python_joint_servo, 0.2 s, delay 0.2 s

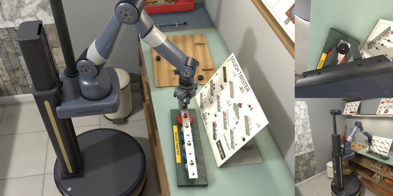R joints 23 39 91 1 51 -151, 467 -171 78, -1 1 -100, 79 61 0, 38. Torso joints 503. Base. Camera 192 -1176 1162, 7 70 -71, 99 -12 -2
arm.servo_j([0.403, 0.679, 1.588, 0.012, 0.886, -2.634])
arm.gripper.move(0.038)
torso.move(0.503)
base.move(0.000, 0.000, 0.000)

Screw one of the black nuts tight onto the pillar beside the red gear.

arm.servo_j([0.400, 0.679, 1.589, 0.009, 0.882, -2.610])
arm.gripper.move(0.024)
